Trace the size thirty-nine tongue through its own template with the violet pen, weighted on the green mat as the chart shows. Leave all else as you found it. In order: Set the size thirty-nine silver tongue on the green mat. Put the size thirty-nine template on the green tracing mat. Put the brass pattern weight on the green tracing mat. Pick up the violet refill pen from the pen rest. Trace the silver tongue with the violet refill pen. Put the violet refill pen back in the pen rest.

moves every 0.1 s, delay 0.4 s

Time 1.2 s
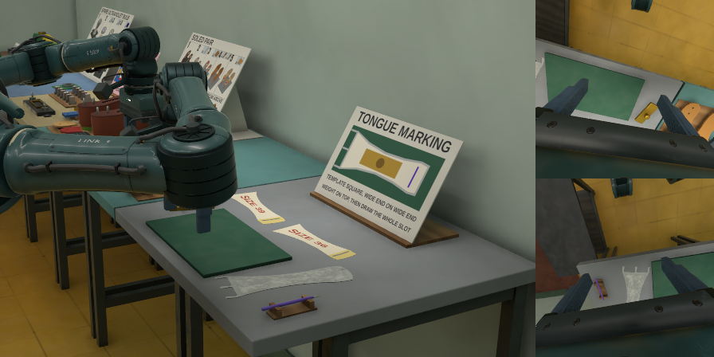C517 R476608544501600501446500584110e490564471 L448604613500600500446500584110e387565656

hold
R502501497 L499500502
R506503493500501500500 L497499504e494495503
R513505486 L495498508e489490505
R521508478500502500500 L493497512e486490506
R527511470500503500500 L490496516
R531512465500504500500 L487495519
R533513463500504500500 L486495521
R533513462499503500500 L487495522
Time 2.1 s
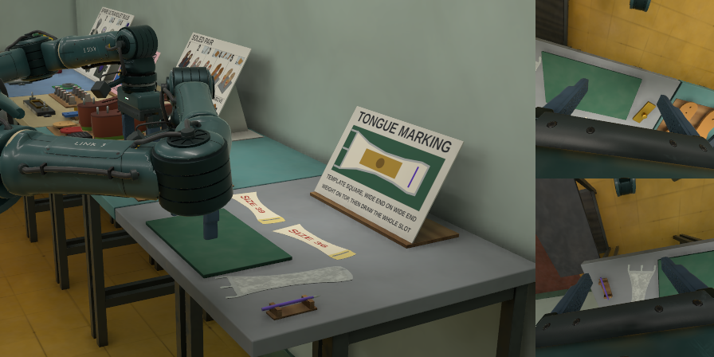C517 R480610540501600501447500585110e489565467 L446603616501600500445500584110e384563657

R534513462499504500500 L487495522
R534514462500504500500 L487495521
R534514462500504500500 L487495521
R534513462499504500500 L486496521
R533513463499504500500 L486496521
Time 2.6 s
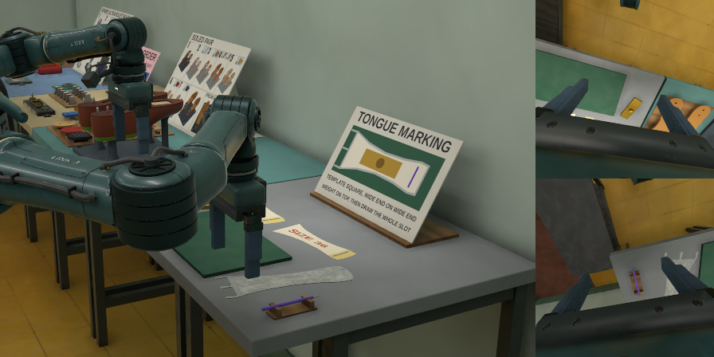C517 R498617521500600500453500588110e481568450 L439601627501600500446500584110e374562660

R534513463500504499500 L487495521
R531512465500503499500 L488495520
R527511469500503499500 L489496518
R521509477499502500500 L492497514
R514506485499502500500 L495498509
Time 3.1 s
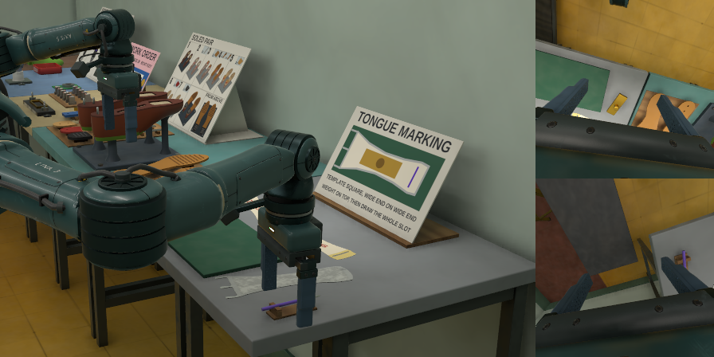C517 R516623502499600500459500591110e474570440 L432598637501600500446500584110e363562663

R508503492 L497500505
hold
L500500500
hold
hold
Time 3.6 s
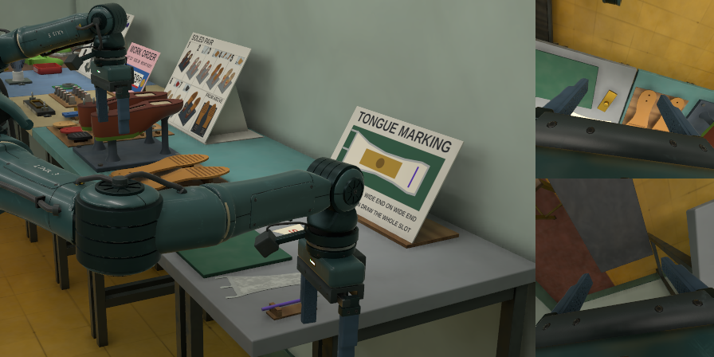C517 R530629487499600500464500593110e473571439 L427596646501600500446500584110e356562663

B500501500
B501504500
B503508499
B505511499
B506515499
B507518498
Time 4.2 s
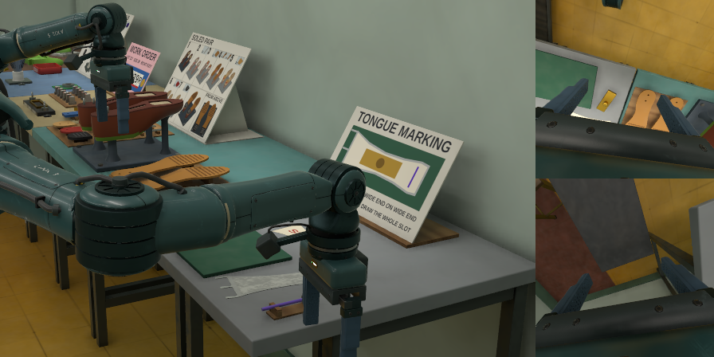C517 R530629487500600500464500593110e473571439 L427596646501600500445500584110e355562664

B508521498
B510525498
B511528498
B512530497
B512532497
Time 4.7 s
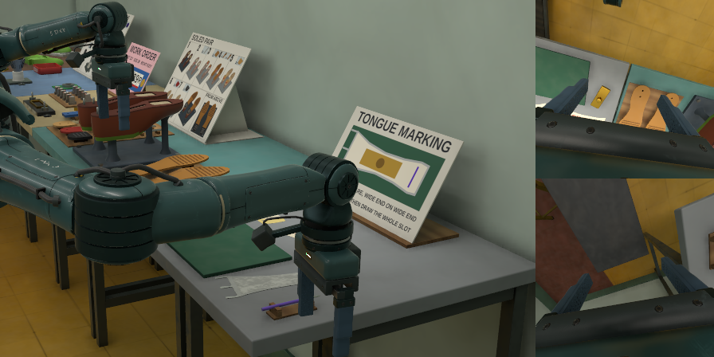C517 R528629495500600500465500594110e471571446 L426596654501600500446500584110e355562671

B513533497
B514535497
B514536497
B514537497
B514537497
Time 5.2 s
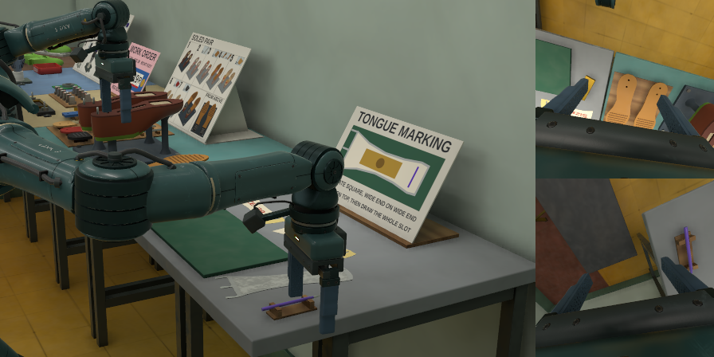C517 R524629510500600500466500594110e467571462 L423596671501600500447500585110e353562688

B515538497
B515538497
B514536497
B514535497
B513534497
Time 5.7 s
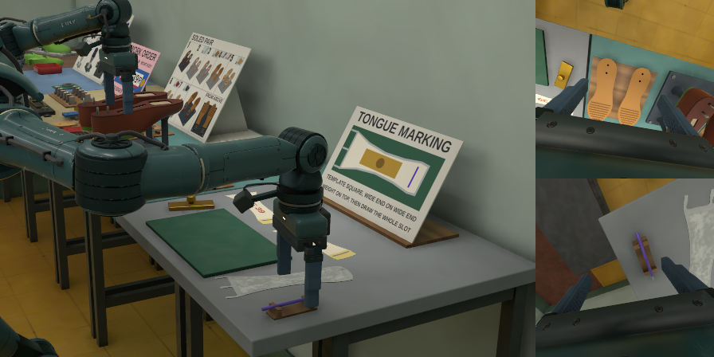C517 R520629530500600500467500594110e462571482 L421596692501600500448500585110e350562709

B512532497
B512530497
B511527497
B510525498
B508522498
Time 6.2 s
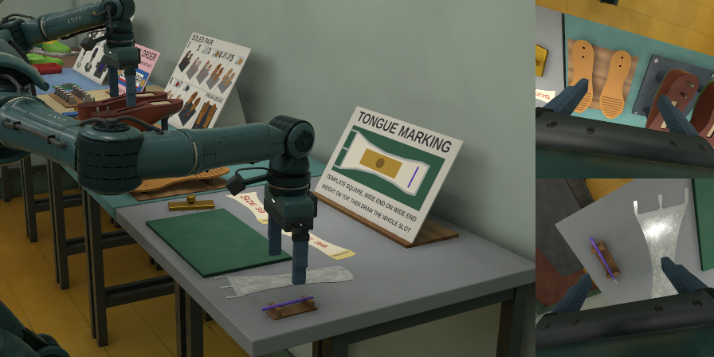C517 R516629548500600500468500595110e457571502 L419596711501600500449500586110e348562731

B507519498
B506515499
B505512499
B503508499
B501504500
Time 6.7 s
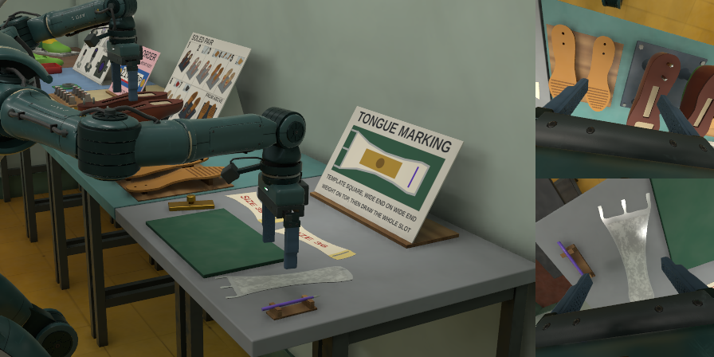C517 R513629563500600500469500595110e454571517 L417596727501600500450500586110e347562746

hold
hold
hold
hold
R498506499500500500473
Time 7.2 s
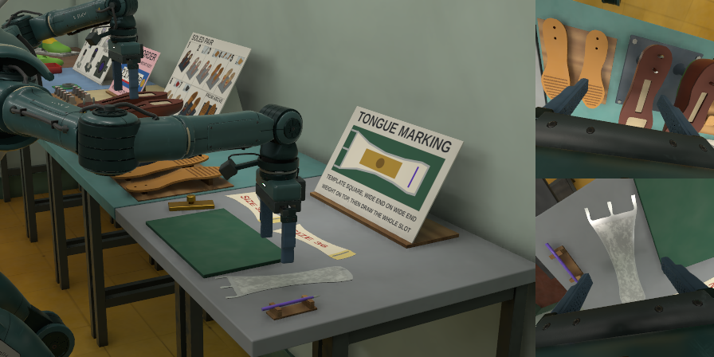C517 R512629568500600500469500595110e452571523 L416596732501600500450500586110e346562753

R496514497500500500464
R494522495
R493526495501501499500
R494523496
R497516498
R499512500
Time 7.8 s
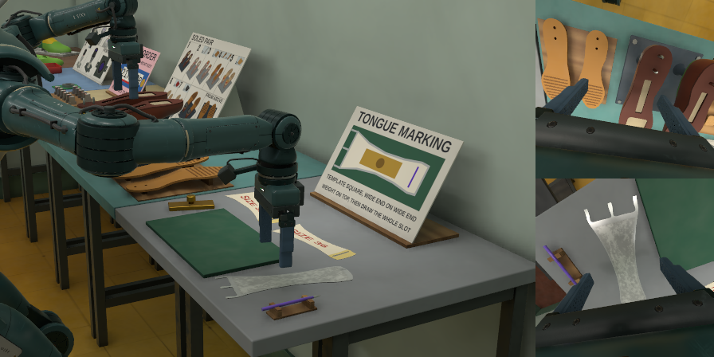C517 R511632567500600500469500595101e452572522 L416596732501600500450500586110e346562753

R499510500
R500507500
R501505500
hold
hold
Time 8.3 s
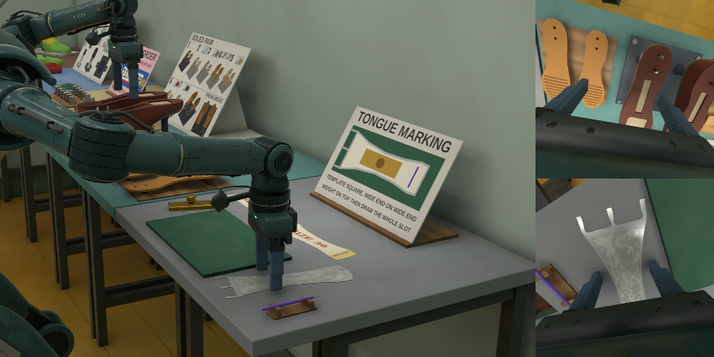C517 R509642565501600501470500595074e450573520 L416596732501600500450500586110e346562753

R500504500
R500502500500500500464
hold
hold
R500502500
hold
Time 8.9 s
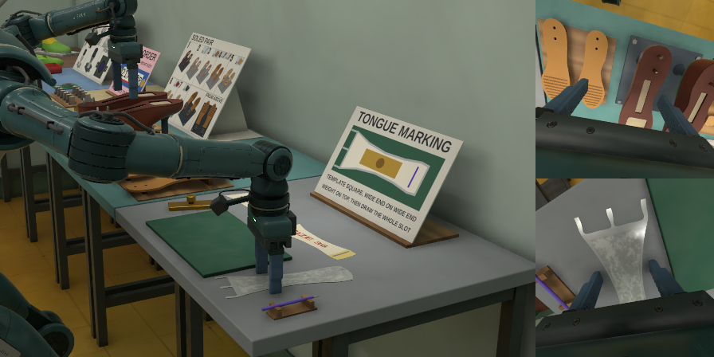C517 R508644565501600501470500595074e450573520 L416596732501600500450500586110e346562753

hold
hold
hold
hold
R500499500
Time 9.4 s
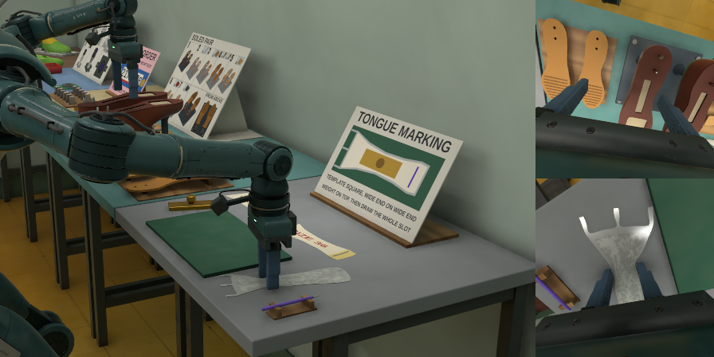C517 R509644565501600501470500595039e450573520 L416596732501600500450500586110e346562753

R500494500
R500483500
R500476500
R501478500
R501484500
R500491500
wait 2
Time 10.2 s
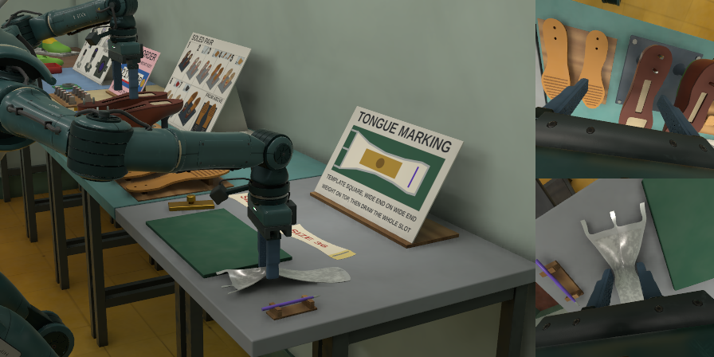C517 R508639565501600501470500595038e449572520 L416596732501600500450500586110e346562753

hold
R498500505500506500500
R494500510500513500500
R490500518500521500500
R487499524500529500500
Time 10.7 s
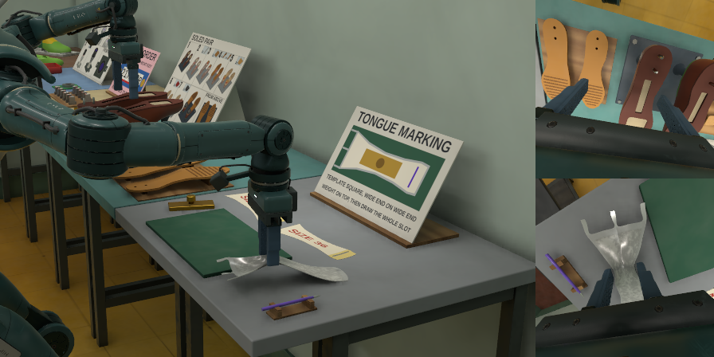C517 R509633565501600501470500595038e449571519 L416596732501600500450500586110e346562753

R485499528500534501500
R484499531500536501500
R482499533500536500500
R481499534500535500500e510500510
R481499536500533500500e512500513
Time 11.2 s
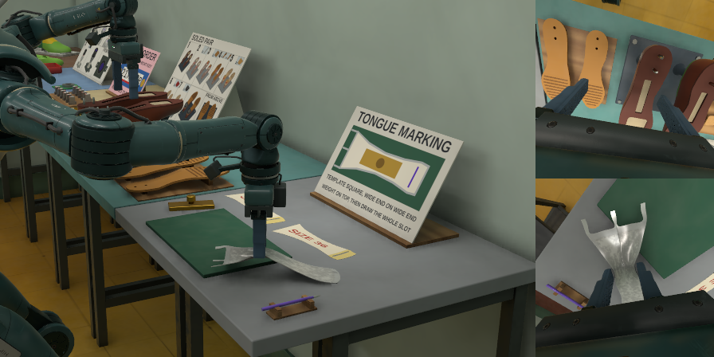C517 R504633573501600501501499600038e450572520 L416596732501600500450500586110e346562753

R479499539500530500500e515502518
R478500539500526500500
R479502539500523500500
R481506536501517500500
R483510532501510500500
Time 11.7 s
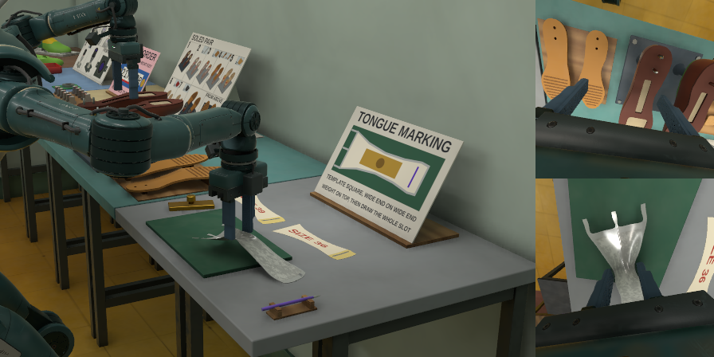C517 R493632593501600500567499574038e456573526 L416596732501600500450500586110e346562753

R485513527
R487515523500501500500
R491514517
R493511511
R496508506
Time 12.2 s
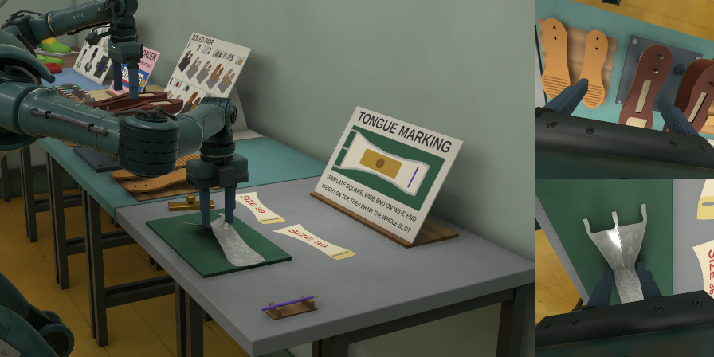C517 R482635612501600501587499550038e463576538 L416596732501600500450500586110e346562753

R498505504
hold
hold
hold
R500500500500500500535
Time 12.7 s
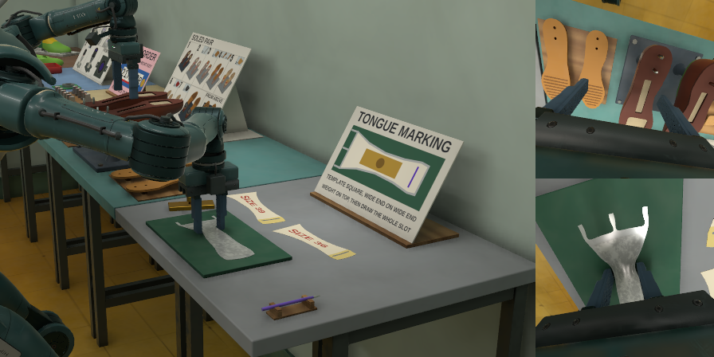C517 R478641619501600500587499549038e466580545 L416596732501600500450500586110e346562753

hold
hold
hold
hold
hold
R500498500
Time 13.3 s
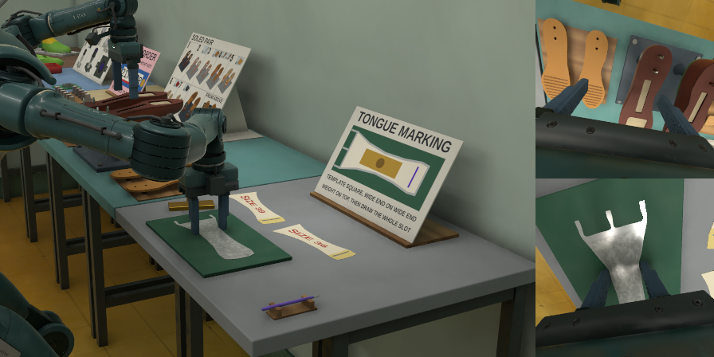C517 R477641620501600500587499549054e466580546 L416596732501600500450500586110e346562753

R500494500
R501487499
R502478498
R502471497
R502468496
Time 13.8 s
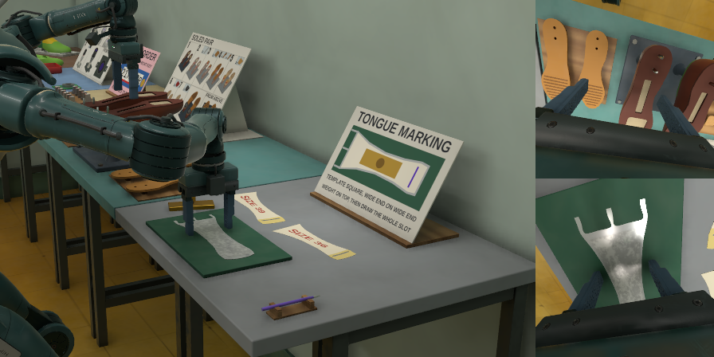C517 R477641620501600500587499549073e466580546 L416596732501600500450500586110e346562753

R502473496
R502481497
R501489498
hold
R500499500
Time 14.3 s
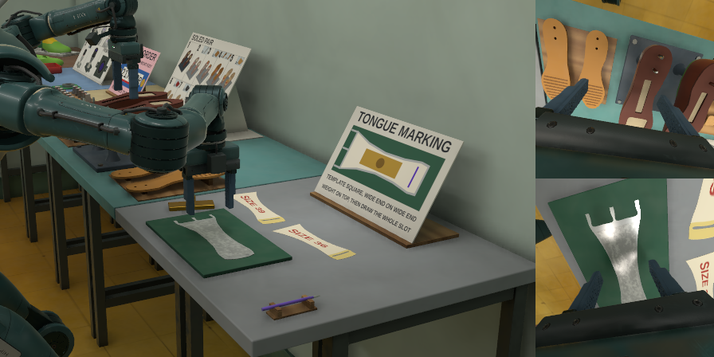C517 R478628618501600501587499549073e466576544 L416596732501600500450500586110e346562753

hold
hold
R502501506500500500497
R505502513500501500493
R508502523e510498523
R511502532500502500497
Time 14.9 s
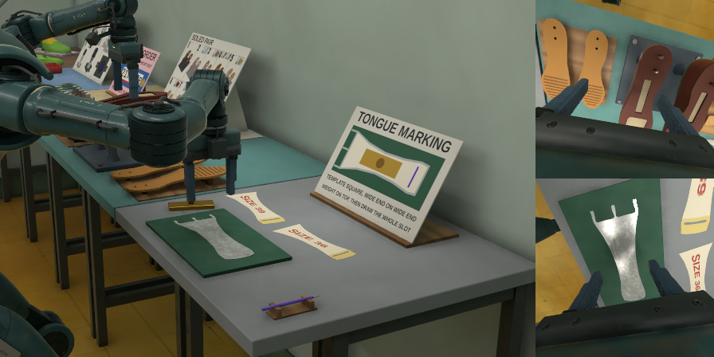C517 R479623617501600500587499549073e466574543 L416596732501600500450500586110e346562753

R514503540500503500500
R516504545500503500496
R517504547
R517503547500502499496
R517504547500503499500
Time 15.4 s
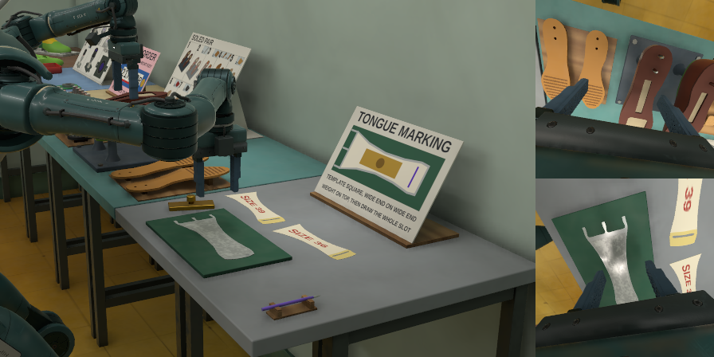C517 R482623627500600500588499548063e470574553 L416596732501600500450500586110e346563753

R517504547501503499500
R515503542501502499500
R513502535500502499500
R510502525
R506502516501501499500
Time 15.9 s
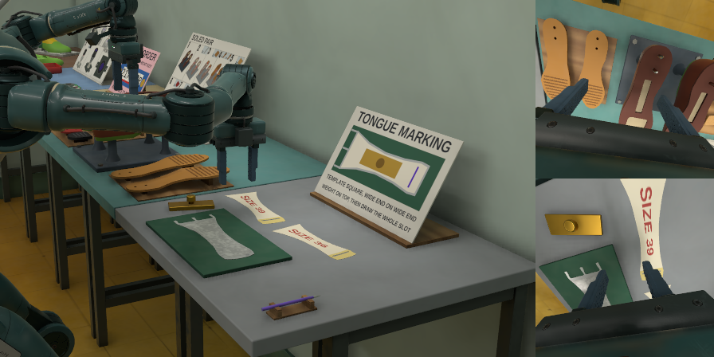C517 R491625653500600500590500543055e473575580 L416596732501600500450500586110e346563753

R503501508
R501500502
R501500500500500500500
hold
hold
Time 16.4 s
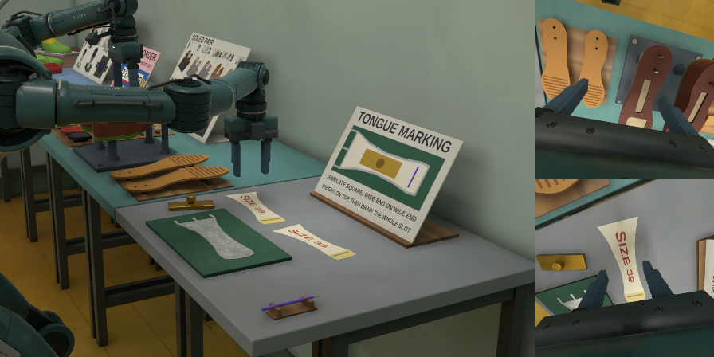C517 R496627670500600500592500540055e470574600 L416596732501600500450500586110e346563753

R501506495
R503513489
R506521483
R507526481
R505525483
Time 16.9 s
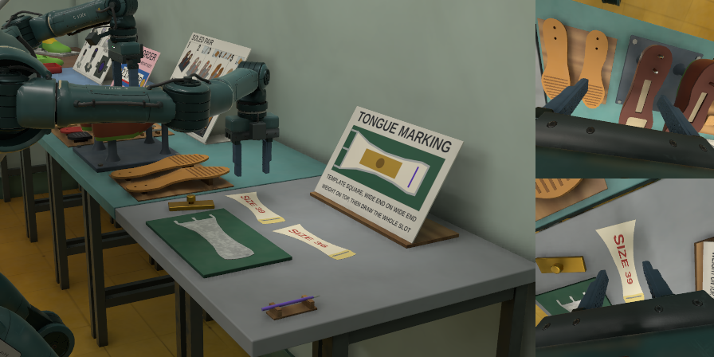C517 R497627671501600500592499540055e470574601 L416596732501600500450500586110e346563753

R503520489501500499500
R501515495
R500511499
R500508500
R500505500
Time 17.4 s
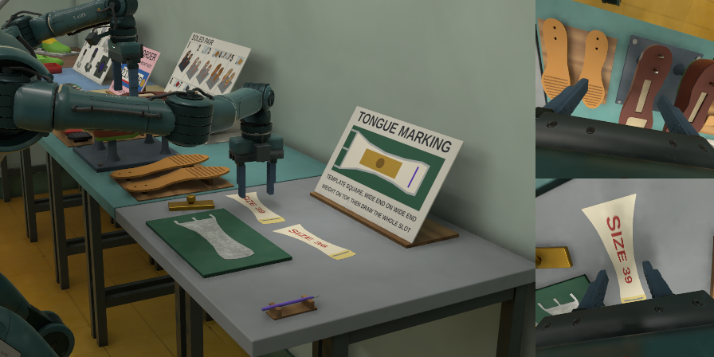C517 R500638663501600500592499540055e471580593 L416596732501600500450500586110e346563753

R500503500
hold
hold
R500502500500500500474
hold
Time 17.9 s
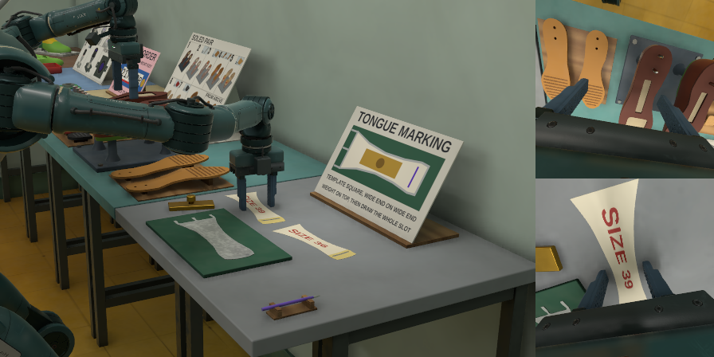C517 R500643661501600501592498540055e471582592 L416596732501600500450500586110e346563753

hold
hold
hold
hold
hold
R501500500
